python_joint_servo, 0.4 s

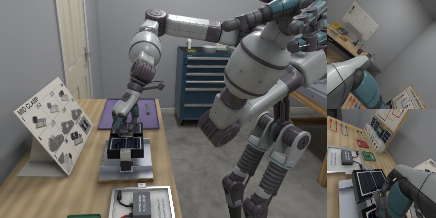R joints 115 32 -115 103 61 -44 59, 735 1 134, 0 -1 -100, 88 47 -1, 5, tips 24 40 133, 27 77 135, 9 54 86. L joints 71 -4 30 130 -28 -89 57, 637 526 579, 97 7 -24, 7 -100 -1, 119, tips 21 14 152, 30 -130 154, 6 -130 154. Torso joints 527. Base. Camera 942 859 612, -36 -85 -39, -93 38 3
right.servo_j([2.011, 0.563, -2.006, 1.790, 1.058, -0.775, 1.023])
right.gripper.move(0.005)
right.move_thumb(0.024, 0.040, 0.133)
right.move_index(0.027, 0.077, 0.135)
right.move_middle(0.009, 0.054, 0.086)
left.servo_j([1.241, -0.062, 0.523, 2.269, -0.489, -1.552, 1.002])
left.gripper.move(0.119)
left.move_thumb(0.021, 0.014, 0.152)
left.move_index(0.030, -0.130, 0.154)
left.move_middle(0.006, -0.130, 0.154)
torso.move(0.527)
base.move(0.000, 0.000, 0.000)

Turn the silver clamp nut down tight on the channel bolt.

right.servo_j([2.007, 0.578, -2.015, 1.681, 1.550, -0.571, 0.204])
right.gripper.move(0.004)
right.move_index(0.027, 0.076, 0.135)
right.move_middle(0.009, 0.054, 0.092)
left.servo_j([1.238, -0.063, 0.522, 2.268, -0.490, -1.549, 1.003])
left.move_thumb(0.021, 0.013, 0.152)
